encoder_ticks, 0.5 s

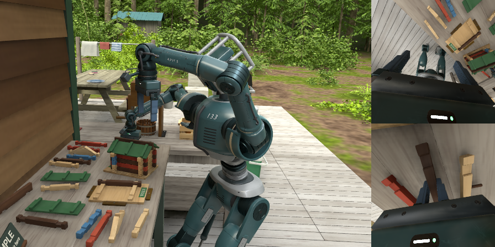R joints 70 108 -96 99 -88 64 -61, 238 -599 25, -1 -1 -100, 77 -63 0, 18. L joints 146 19 -114 81 141 -98 54, 409 79 432, 0 0 -100, 0 -100 0, 110. Torso joints 385. Base. Camera 810 1085 722, -46 -84 -29, -88 47 4
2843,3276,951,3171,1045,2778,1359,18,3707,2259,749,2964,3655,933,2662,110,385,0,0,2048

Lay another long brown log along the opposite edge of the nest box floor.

2884,3336,1165,3207,1090,3029,1348,0,3708,2258,749,2961,3656,931,2661,110,384,0,0,2048
